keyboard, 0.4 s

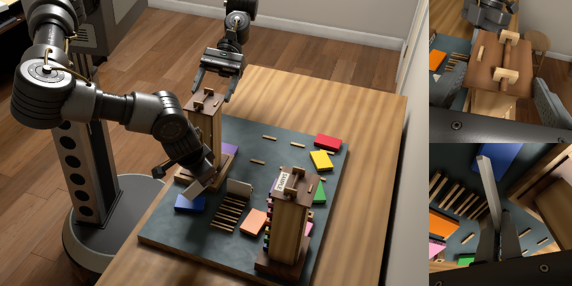R -21 808 828, 26 90 35, -58 -15 80, 4. L -9 667 1000, -34 47 -81, -92 0 39, 81. Base. Camera 1756, 0 64 77, 100 0 0

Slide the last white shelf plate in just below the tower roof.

R> a48 r16 w30 i4 q20 l19 x4 L> x10
